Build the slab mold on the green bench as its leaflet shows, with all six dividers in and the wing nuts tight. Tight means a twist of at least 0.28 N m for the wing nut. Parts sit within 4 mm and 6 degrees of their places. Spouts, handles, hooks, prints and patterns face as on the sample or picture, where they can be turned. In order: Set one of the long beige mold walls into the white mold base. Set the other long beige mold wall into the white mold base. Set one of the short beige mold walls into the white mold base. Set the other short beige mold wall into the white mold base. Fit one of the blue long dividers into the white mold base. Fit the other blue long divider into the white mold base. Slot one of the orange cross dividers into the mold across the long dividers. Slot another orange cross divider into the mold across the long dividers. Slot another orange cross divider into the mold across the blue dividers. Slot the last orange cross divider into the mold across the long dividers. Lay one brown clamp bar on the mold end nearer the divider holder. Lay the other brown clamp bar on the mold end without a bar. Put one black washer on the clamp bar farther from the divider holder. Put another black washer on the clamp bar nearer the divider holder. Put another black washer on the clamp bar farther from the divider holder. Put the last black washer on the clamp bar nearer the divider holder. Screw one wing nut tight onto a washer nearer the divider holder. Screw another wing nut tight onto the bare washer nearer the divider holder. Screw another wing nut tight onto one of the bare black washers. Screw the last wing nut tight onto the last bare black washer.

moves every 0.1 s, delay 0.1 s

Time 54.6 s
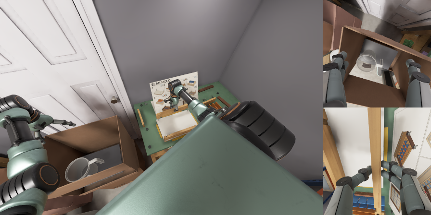C553 R525679376506599489464513593013t500484645i512515646m488514645e561615313 L359637308500600500578500563126t500575645i512426647m488426647e408593247

R500500499
R500500499
R500500499
R500500499500500501500
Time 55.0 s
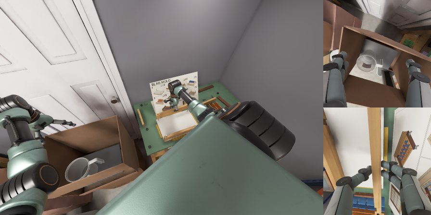C553 R525680376506599489464513593013t500484645i512515646m488514645e560615313 L359637308500600500578500563126t500575645i512426647m488426647e408593247

R500500499
R500500498
R500500498
R500501498
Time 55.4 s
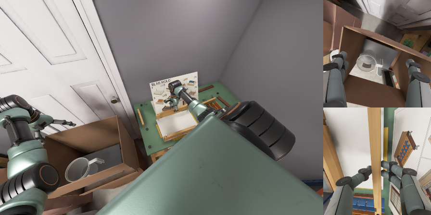C553 R525681377505599488464513592013t500484645i512515646m488514645e560615313 L359637308500600500578500563126t500575645i512426647m488426647e408593247

hold
R500500499m500483493
R500500499
R500500499500500501500
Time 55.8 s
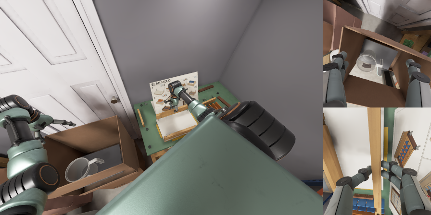C553 R525681376505599488464513592013t500484645i512514646m488514645e560615313 L359637308500600500578500563126t500575645i512426647m488426647e408593247

R500500499
R500500498
R500500498
R500500499
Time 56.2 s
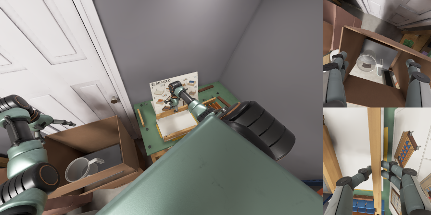C553 R525682377504599488464512592013t500484645i512515646m488514646e560615313 L359637308500600500578500563126t500575645i512426647m488426647e408593247

R500500499
R500500498
R500500498
R500500498
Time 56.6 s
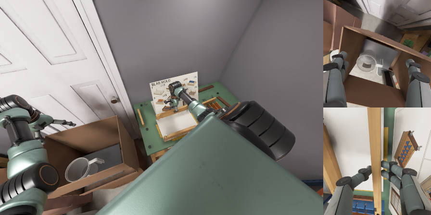C553 R525683377504599488464512592013t500484645i512515646m488514646e560615313 L359637308500600500578500563126t500575645i512426647m488426647e408593247

R500500499
R500500499
R500500499
R500500498
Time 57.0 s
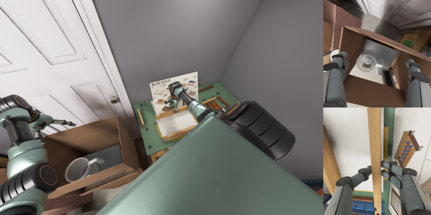C553 R525684376504599488464512592013t500484645i512515646m488514646e560615313 L359637308500600500578500563126t500575645i512426647m488426647e408593247

R500500498501500501500
R500500499
R500500499
hold
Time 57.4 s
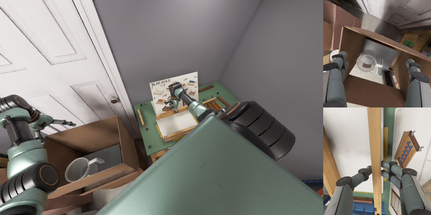C553 R525685376503599489464511593013t500484645i512514646m488514646e560615312 L359638308500600500578500563126t500575645i512426647m488426647e408593247

R500500498
R500500498
R500501498
hold
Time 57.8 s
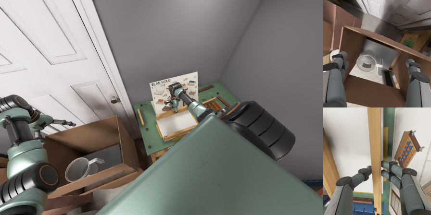C553 R525685376503599489464511593013t500484645i512515646m488514646e560615312 L359638308500600500578500563126t500575645i512426647m488426647e408593247

R500500499
R500500499
hold
R500500499
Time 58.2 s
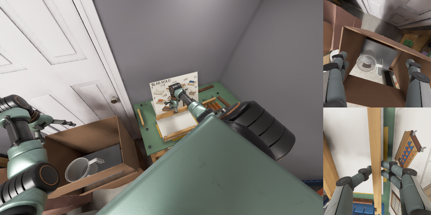C553 R525686376503599489464511593013t500484645i512515646m488514646e559615312 L359637308500600500578500563126t500575645i512426647m488426647e408593247

hold
R500500499
R500500498
R500500498
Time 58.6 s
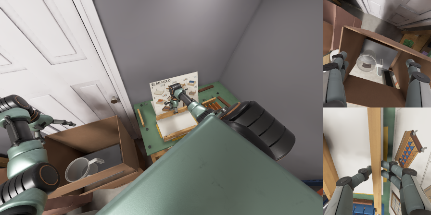C553 R525687376503599489464511593013t500484645i512515646m488514646e559616312 L359638308500600500578500563126t500575645i512426647m488426647e408593247

R500500498
R501500499
R501500499
R500500499
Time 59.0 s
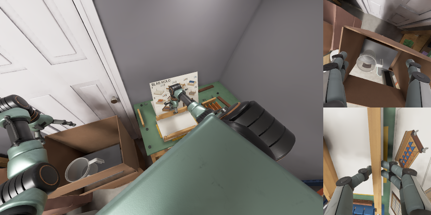C553 R525687376503599489464511593013t500484645i512515646m488514646e559616312 L359638308500600500578500563126t500575645i512426647m488426647e408593247

R500500498
R500500498
R500500499
R500500499
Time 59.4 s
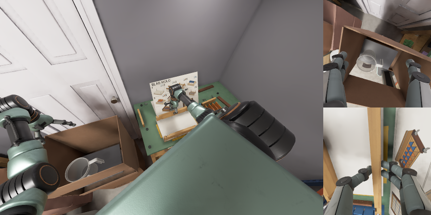C553 R525688376503599489464511593013t500484645i512515646m488514646e559616312 L359637308500600500578500563126t500575645i512426647m488426647e408593247

R500500498
R500500498
R500500498
R500500499
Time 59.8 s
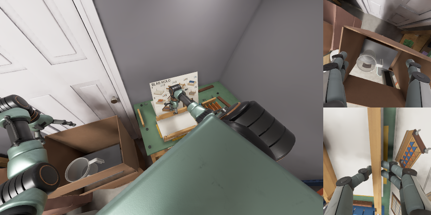C553 R525689376503599489464511593013t500484645i512515646m488514646e558616312 L359637308500600500578500563126t500575645i512426647m488426647e408593247

R500500499
hold
hold
R500499499500499500500
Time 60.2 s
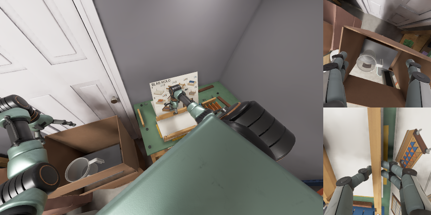C553 R525690376503599489464511593013t500484645i512515646m488514646e558616312 L359637308500600500578500563126t500575645i512426647m488426647e408593247

hold
R500498499
hold
hold
R501498497501501500500
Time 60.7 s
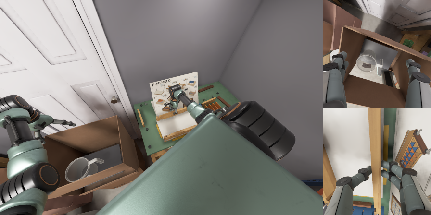C553 R525690377503599489463512592013t500484645i512515646m488514646e558616312 L359637308500600500578500563126t500575645i512426647m488426647e408593247

hold
hold
hold
R500498499
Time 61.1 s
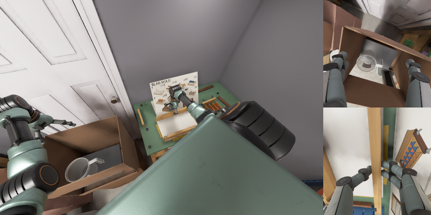C553 R526690376503599490464511593013t500484645i512515646m488514646e559616311 L359637308500600500578500563126t500575645i512426647m488426647e408593247

hold
hold
hold
R500496499
R500494499
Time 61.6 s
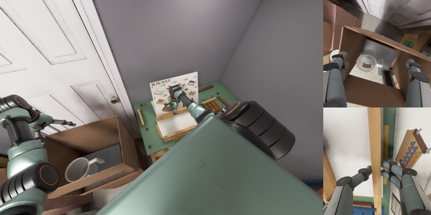C553 R525690376503599490464511593013t500484645i512515646m488514646e558616312 L359638308500600500578500563126t500575645i512426647m488426647e408593247

R500492499
R500492499
R500492499
R500492498
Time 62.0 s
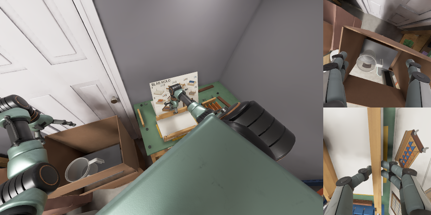C553 R525687376503599490464511593013t500484645i512515646m488514646e559616312 L359637308500600500578500563126t500575645i512426647m488426647e408593247

R500492498
R500492499499500500500
R500492499
R500492498
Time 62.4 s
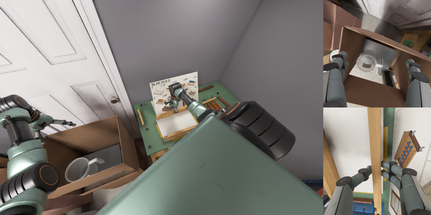C553 R525685376503599489464512592013t500484645i512515646m488514646e560615312 L359637308500600500578500563126t500575645i512426647m488426647e408593247

R500492498
R500491498
R500491498
R500491498
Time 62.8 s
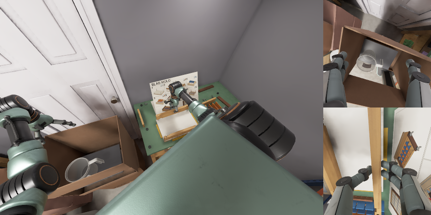C553 R525682376503599489464512592013t500484645i512515646m488514646e561615312 L359637308500600500578500563126t500575645i512426647m488426647e408593247

R500492498
R500492499
R500492499
R500492499
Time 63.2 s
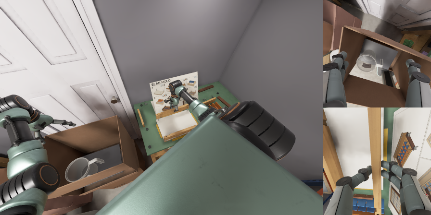C553 R525680376503599489464512592013t500484645i512515646m488514646e562614313 L359638308500600500578500563126t500575645i512426647m488426647e408593247

R501493498
R501493498
R500492498
R500492498500499499500
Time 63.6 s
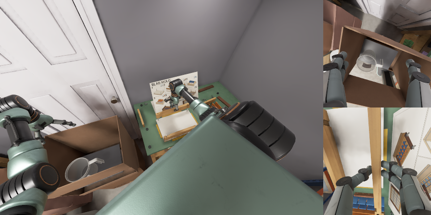C553 R525677376503599489464512592013t500484645i512515646m488514646e563614313 L359638308500600500578500563126t500575645i512426647m488426647e408593247

R500492498
R500492499
R500492499
R500492498
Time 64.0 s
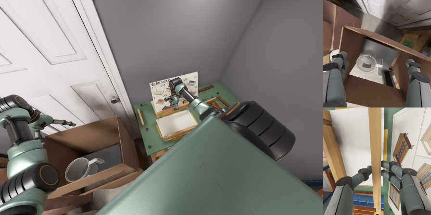C553 R525675376504599489463512592013t500484645i512515646m488514646e563614313 L359637308500600500578500563126t500575645i512426647m488426647e408593247

R501492498
R501492498
R501492499
R501492499
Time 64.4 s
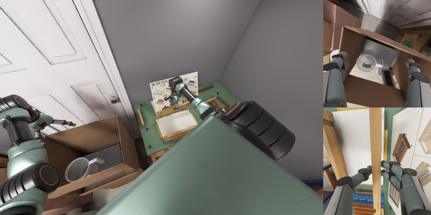C553 R525672376504599489463512592013t500484645i512515646m488514646e564613314 L359638308500600500578500563126t500575645i512426647m488426647e408593247

R501494499
hold
hold
R500498498
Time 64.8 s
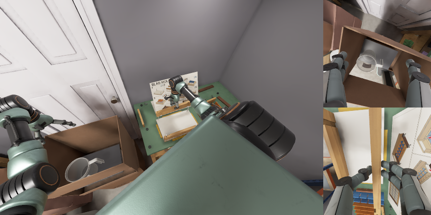C553 R526671376504599489463512592013t500484645i512515646m488514646e564613314 L359637308500600500578500563126t500575645i512426647m488426647e408593247

hold
R500498498499500501500
R501499498498500503500
R502501498
